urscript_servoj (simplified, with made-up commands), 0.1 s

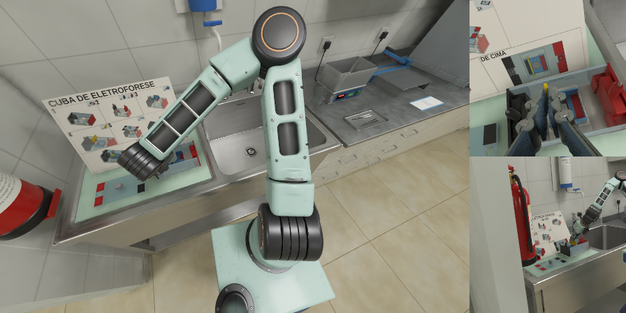R joints 15 50 87 135 76 -79 120, 412 287 103, 69 8 -72, 12 -99 1, 4. Torso joints 355. Base. Camera -10 118 582, 57 -14 -81, -24 -97 0
servoj([0.2609, 0.8782, 1.5179, 2.3600, 1.3213, -1.3789, 2.0919])
rq_move(248)
set_torso([0.355])
set_base([0.000, 0.000, 0.0000])

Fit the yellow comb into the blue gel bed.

servoj([0.2498, 0.8896, 1.4873, 2.3656, 1.2901, -1.3752, 2.1218])
rq_move(255)
